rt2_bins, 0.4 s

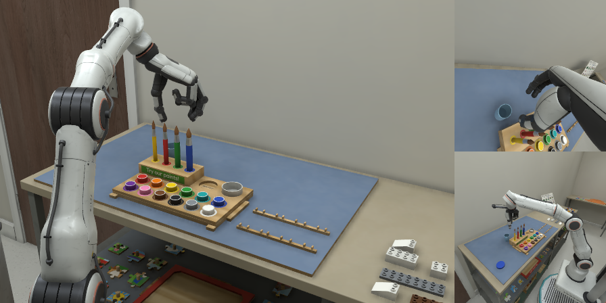R 699 116 179, -1 0 -100, 64 -77 0, 63, tips 21 24 177, 33 108 178, 9 108 178, -14 57 94, -31 55 85. Base. Camera -509 -580 677, 84 37 -41, 41 -91 1

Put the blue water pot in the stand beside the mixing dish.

0 138 149 74 129 129 127 138 128 128 128 128 128 128 128 128 128 128 128 128 128 128 128 128 128 128
